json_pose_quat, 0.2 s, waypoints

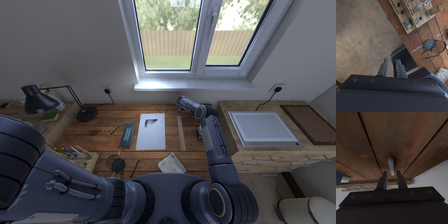R 671 -258 26, 8 -71 -70, 99 11 0, 25. L 25 474 284, 0 0 -100, 77 -64 0, 23. Base. Head 0 50. Camera 50 0 781, 64 0 -77, 0 -100 0
{"right": {"position": [0.671, -0.258, 0.026], "rotation": [0.285, 0.614, 0.690, -0.257], "gripper": 0.025}, "left": {"position": [0.025, 0.474, 0.284], "rotation": [0.001, -0.906, -0.423, 0.000], "gripper": 0.023}, "base": [0.000, 0.000, 0.000], "head": [0.000, 0.871]}

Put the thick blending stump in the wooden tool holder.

{"right": {"position": [0.671, -0.266, 0.017], "rotation": [0.286, 0.613, 0.690, -0.257]}}
